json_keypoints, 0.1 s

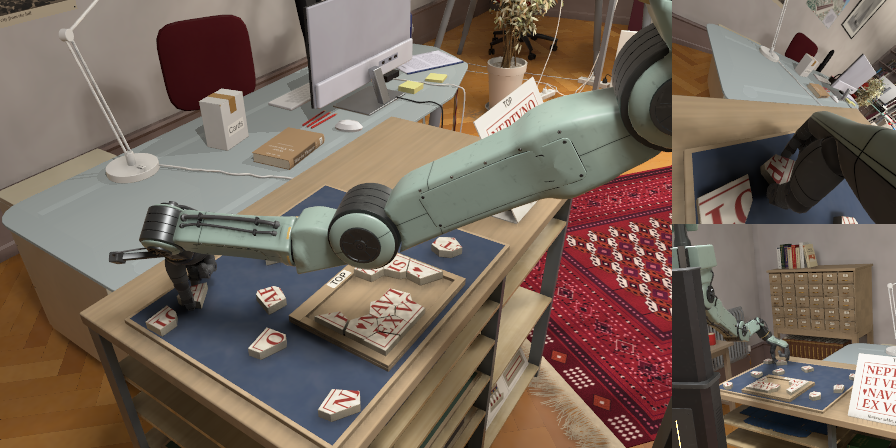R 819 -100 35, 0 0 -100, 33 -94 0, 26, tips 20 24 149, 20 86 150, 8 52 87, -13 49 77. Base. Camera 239 681 777, 27 -79 -55, -96 -29 -5
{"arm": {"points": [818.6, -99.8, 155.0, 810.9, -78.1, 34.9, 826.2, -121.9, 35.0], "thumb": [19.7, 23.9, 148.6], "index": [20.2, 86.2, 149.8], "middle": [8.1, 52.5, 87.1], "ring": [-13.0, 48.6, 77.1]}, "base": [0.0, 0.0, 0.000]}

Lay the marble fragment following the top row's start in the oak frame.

{"arm": {"points": [818.6, -99.6, 155.2, 813.4, -85.3, 35.1, 823.6, -114.3, 35.2], "thumb": [20.6, 41.2, 145.1], "index": [22.0, 69.1, 146.0], "middle": [8.1, 52.4, 83.2], "ring": [-13.0, 48.5, 73.7]}, "base": [-0.1, 0.0, 0.000]}
